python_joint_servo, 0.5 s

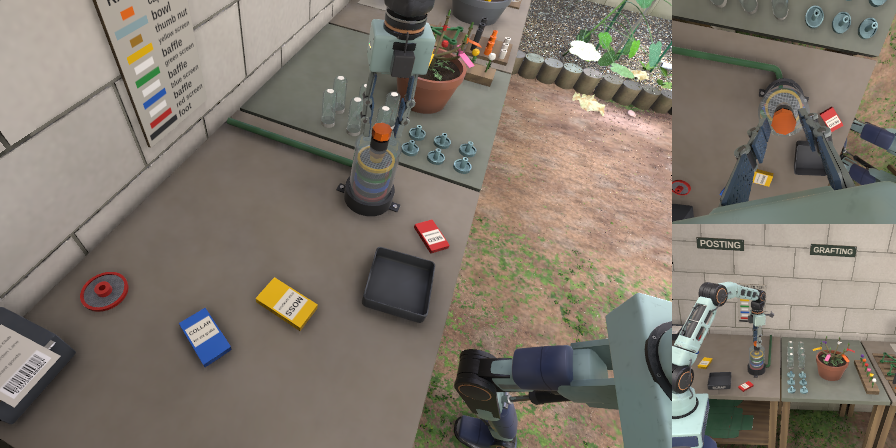R joints 30 41 -5 72 3 67 36, 530 -326 207, 0 0 -100, -94 -33 0, 48. Torso joints 310. Base. Camera 468 301 666, 13 -62 -78, -95 -30 8
arm.servo_j([0.531, 0.719, -0.080, 1.257, 0.059, 1.169, 0.622])
arm.gripper.move(0.048)
torso.move(0.310)
base.move(0.000, 0.000, 0.000)

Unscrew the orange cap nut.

arm.servo_j([0.387, 0.744, -0.326, 1.250, 0.235, 1.191, 1.613])
